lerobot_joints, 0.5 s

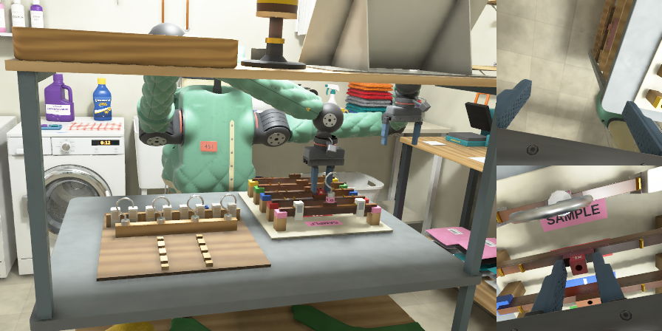R joints 128 3 -119 94 130 -67 72, 683 204 106, 0 0 -100, 1 -100 0, 32. L joints 145 88 -116 119 106 -114 34, 516 565 208, 0 0 -100, 0 -100 0, 110. Torso joints 484. Base. Camera 1830 -345 500, -93 26 -26, 26 97 5
{"right_j1.pos": 128.3, "right_j2.pos": 3.1, "right_j3.pos": -118.8, "right_j4.pos": 94.3, "right_j5.pos": 129.7, "right_j6.pos": -66.7, "right_j7.pos": 71.9, "right_grip.pos": 29, "left_j1.pos": 145.1, "left_j2.pos": 87.9, "left_j3.pos": -115.9, "left_j4.pos": 118.9, "left_j5.pos": 106.2, "left_j6.pos": -114.2, "left_j7.pos": 34.0, "left_grip.pos": 100, "t1.pos": 484.1, "forward.pos": 0.0, "left.pos": 0.0, "turn_left.pos": 0.0}

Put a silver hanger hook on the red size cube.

{"right_j1.pos": 127.1, "right_j2.pos": 12.6, "right_j3.pos": -116.1, "right_j4.pos": 98.5, "right_j5.pos": 125.2, "right_j6.pos": -71.2, "right_j7.pos": 45.9, "right_grip.pos": 29, "left_j1.pos": 145.0, "left_j2.pos": 87.9, "left_j3.pos": -115.9, "left_j4.pos": 118.9, "left_j5.pos": 106.2, "left_j6.pos": -114.2, "left_j7.pos": 34.0, "left_grip.pos": 100, "t1.pos": 483.8, "forward.pos": 0.0, "left.pos": 0.0, "turn_left.pos": 0.0}
